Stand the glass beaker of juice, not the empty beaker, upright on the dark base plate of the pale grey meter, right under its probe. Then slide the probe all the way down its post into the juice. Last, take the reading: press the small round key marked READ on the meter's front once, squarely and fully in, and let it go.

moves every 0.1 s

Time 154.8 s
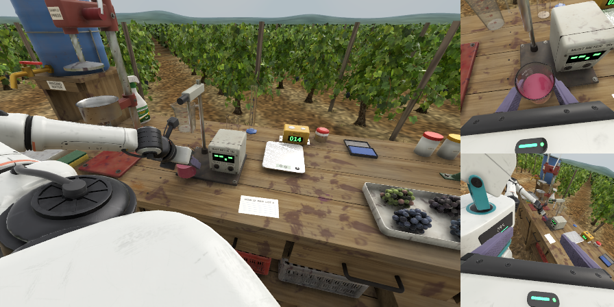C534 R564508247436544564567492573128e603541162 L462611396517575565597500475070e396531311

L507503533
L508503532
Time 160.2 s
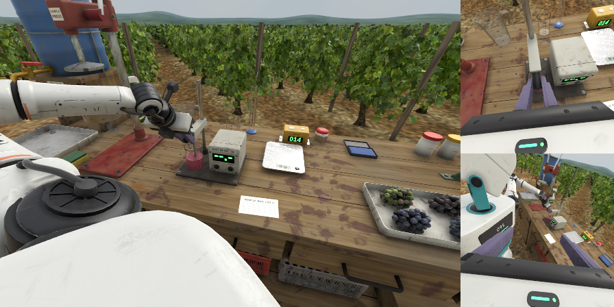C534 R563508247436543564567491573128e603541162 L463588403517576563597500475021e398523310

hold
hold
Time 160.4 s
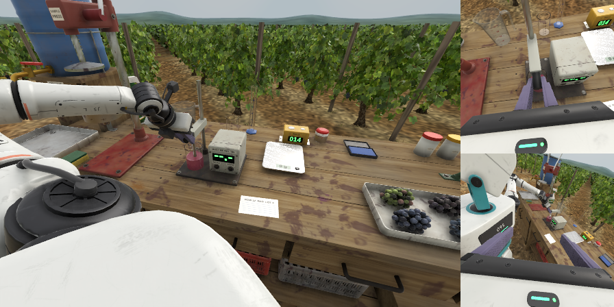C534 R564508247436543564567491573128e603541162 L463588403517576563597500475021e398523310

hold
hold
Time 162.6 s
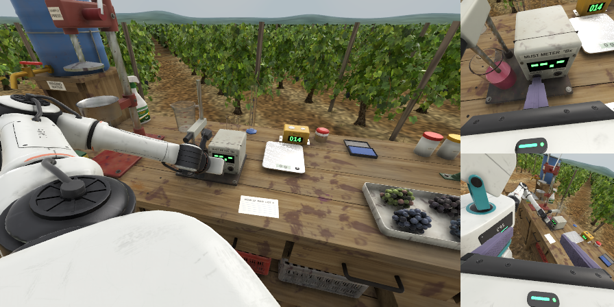C534 R564508247436543564568492573128e603541162 L486617396518570570597500475000e409538330

L501500505
L501499505
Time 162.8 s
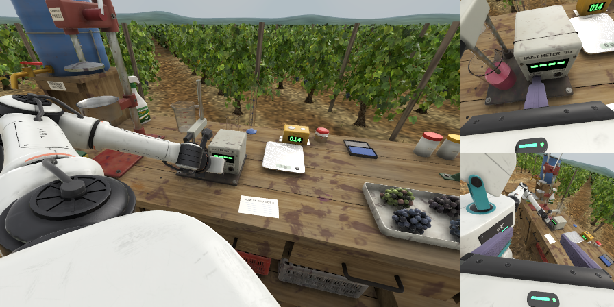C534 R564508247436543564567491573128e603541162 L487617397518570569597500475000e410538331

hold
hold
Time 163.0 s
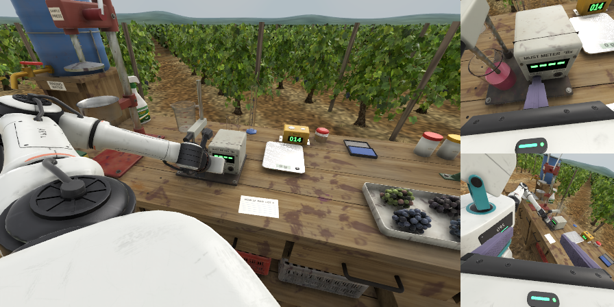C534 R564508247436543564567491573128e603541162 L487617397518570569597500475000e410538331

L499499496
L497499486
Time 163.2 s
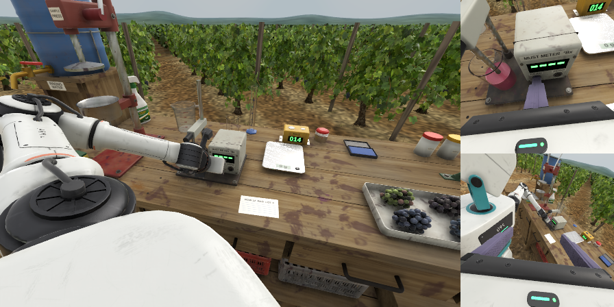C534 R564508247436543564567492573128e603541162 L487617396518570569597500475000e409538330

L497496474
L502489469500500501500e492500492
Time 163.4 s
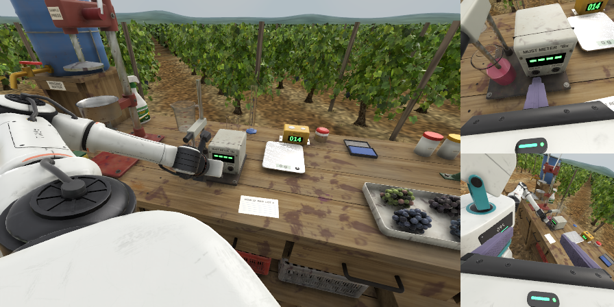C534 R564508247436544564567492573128e603541162 L486616391518570569597500475000e408537328

L512479473498500501500e498502498
L522471479496500501500e507504507
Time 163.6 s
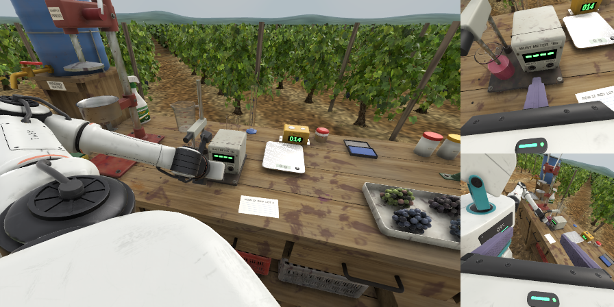C534 R563508247436543564567492573128e603541162 L488612385518570569597500475000e407537328

L528468483496500501500e514505515
L529468485497500501540e518507519
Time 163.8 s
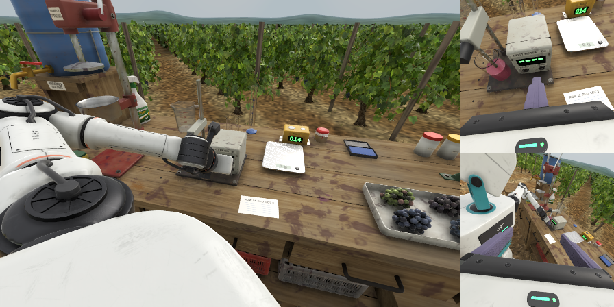C534 R563508247436544564567492573128e603541162 L494605381517573567597500475000e410539331

L528468487497500501540e521507520
L528468487497500501540
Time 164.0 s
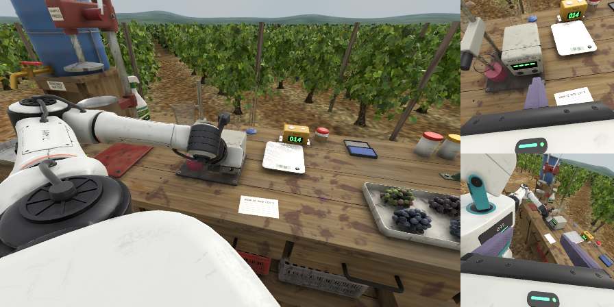C534 R564508247436543564567492573128e603541162 L500598378517574565597500475000e414540335

L527469487497500501540
L527469487497500501540
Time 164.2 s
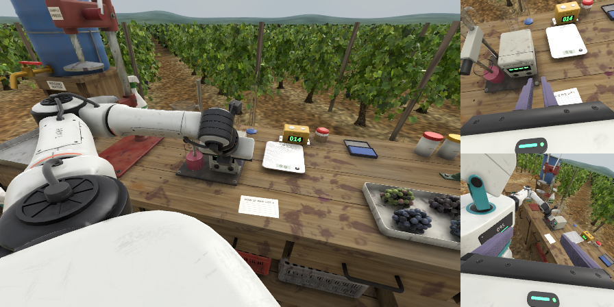C534 R564508247436544564567492573128e603541162 L505592375516575564597500475021e421541340

L526470488497500500540
L525472489497500500540
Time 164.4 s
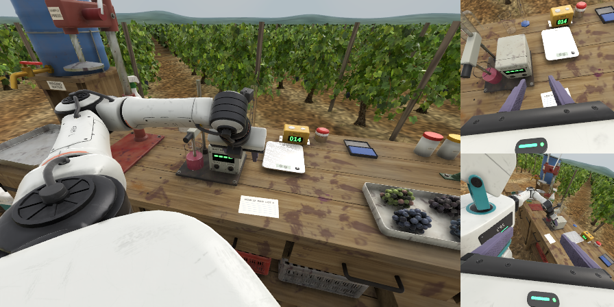C534 R564508247436544564568492573128e603541162 L512584372516577561597500475071e428541345

L519478491498500501540
L513485494499500501538
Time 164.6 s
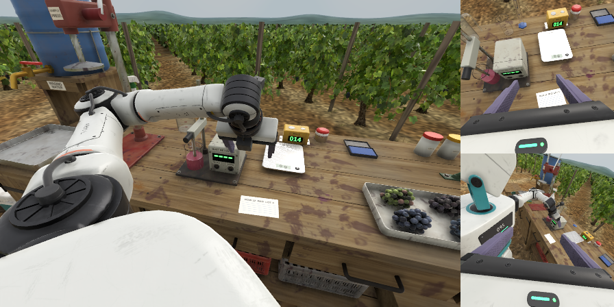C534 R563508247436544564568492573128e603541162 L516579370515579560597500475111e435540348

L506493497
hold
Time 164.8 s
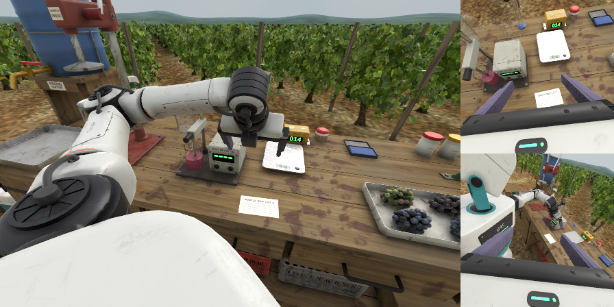C534 R563508247436544564567492573128e603541162 L518577369515579560597500475128e437540349

L500500500
hold
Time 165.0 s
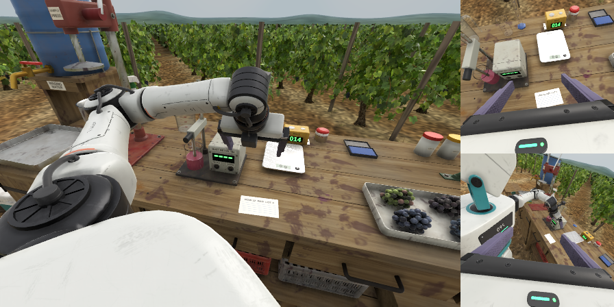C534 R564508247436544564567492573128e603541162 L518577369515579560597500475128e438540349

hold
hold
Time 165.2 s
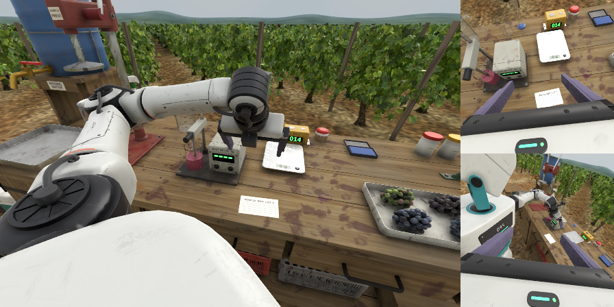C534 R564508247436543564567492573128e603541162 L518577369515579560597500475128e438540349

hold
hold
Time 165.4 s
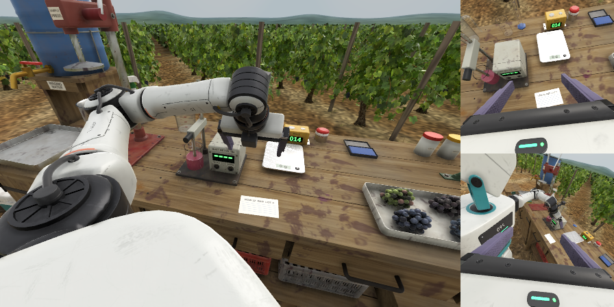C534 R564508247436543564567492573128e603541162 L518577369515579560597500475128e438540349

hold
hold
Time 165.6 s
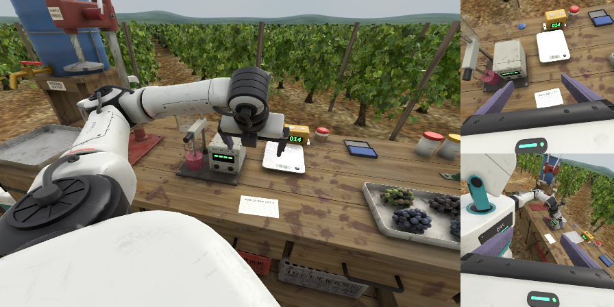C534 R564508247436543564567492573128e603541162 L518577369515579560597500475128e438540349

hold
hold
